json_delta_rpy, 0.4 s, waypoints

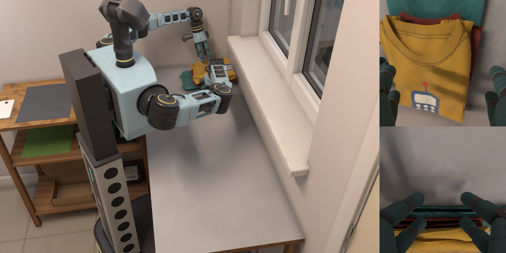R 532 182 41, 19 46 -87, -92 39 0, 44, tips 18 -30 131, 19 30 131, -19 30 131, -19 -30 131. L 598 350 112, 5 -32 -95, 37 89 -28, 112, tips 19 66 131, 19 -66 131, -19 -66 131, -19 66 131. Base. Camera -334 -1124 1119, 37 67 -65, 86 -51 -3

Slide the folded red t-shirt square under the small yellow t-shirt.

{"right": {"position": {"x": 0.4, "y": 1.1, "z": -3.5}, "thumb": {"thumb_x": 0.0, "thumb_y": 0.4, "thumb_z": 0.1}, "index": {"index_x": 0.0, "index_y": -0.1, "index_z": 0.2}, "middle": {"middle_x": 0.0, "middle_y": -0.6, "middle_z": 0.3}, "ring": {"ring_x": 0.0, "ring_y": -0.4, "ring_z": 0.3}}, "left": {"position": {"x": -0.6, "y": -2.2, "z": -12.2}, "rotation": {"roll": 0.2, "pitch": -0.2, "yaw": -0.3}, "thumb": {"thumb_x": 0.0, "thumb_y": 0.2, "thumb_z": -0.3}, "index": {"index_x": 0.0, "index_y": 0.1, "index_z": 0.1}, "middle": {"middle_x": 0.0, "middle_y": 0.5, "middle_z": 0.1}, "ring": {"ring_x": 0.0, "ring_y": -0.6, "ring_z": 0.0}}, "base": {"forward": 0.3, "left": -0.1, "turn_left": 0.0}}
